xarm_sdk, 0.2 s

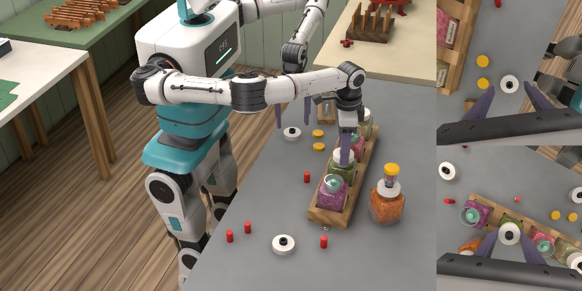R 532 -26 127, 0 0 -100, -33 94 0, 58. L 306 157 60, 1 0 -100, -85 -53 0, 82. Base. Camera 825 -1224 1096, -41 68 -61, 89 46 -8
right.set_servo_cartesian([531.6, -26.2, 126.6, -179.9, 0.1, -160.5])
right.set_gripper_position(384)
left.set_servo_cartesian([305.6, 157.4, 59.8, -179.8, -0.2, -57.7])
left.set_gripper_position(547)
base.move(0.0, 0.0, 0.0)

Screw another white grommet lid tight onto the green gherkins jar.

right.set_servo_cartesian([530.3, -26.8, 123.7, -179.9, 0.1, -188.0])
right.set_gripper_position(320)
left.set_servo_cartesian([305.8, 157.1, 59.7, -179.8, -0.2, -57.7])
